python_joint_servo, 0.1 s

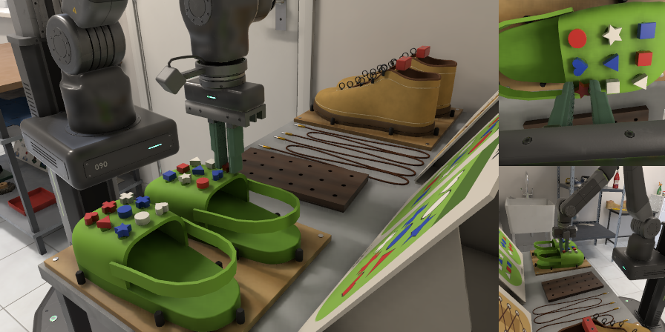R joints -7 36 98 0 46 -91, 503 -10 97, 1 0 -100, -99 -14 -1, 18. Torso joints 418. Camera 926 -365 365, -65 61 -45, 70 72 -4
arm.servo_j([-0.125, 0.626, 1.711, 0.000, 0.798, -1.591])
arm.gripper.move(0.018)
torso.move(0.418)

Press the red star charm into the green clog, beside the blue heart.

arm.servo_j([-0.124, 0.640, 1.716, 0.003, 0.779, -1.592])
arm.gripper.move(0.000)
